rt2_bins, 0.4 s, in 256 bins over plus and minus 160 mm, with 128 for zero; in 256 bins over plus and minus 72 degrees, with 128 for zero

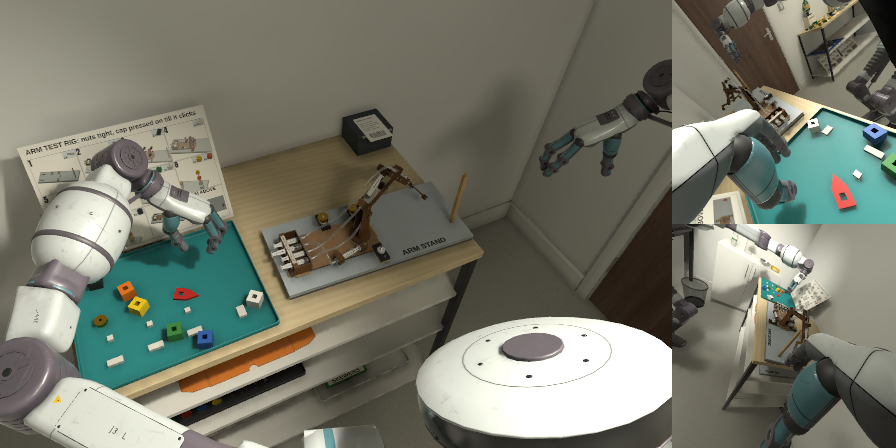R 805 -449 222, 0 1 -100, 9 100 1, 119, tips 21 -14 152, 30 130 154, 6 130 155. L 725 453 109, -6 -1 -100, -1 100 -1, 39, tips 21 -28 153, 33 -88 154, 9 -88 154. Base. Camera -36 240 1015, 66 -9 -75, -10 -99 4

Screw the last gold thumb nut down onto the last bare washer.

0 128 128 128 128 128 128 0 128 128 128 128 128 128 128 128 128 94 194 122 128 126 126 170 128 128 128 128 128 128 128 128 128 128 128 128
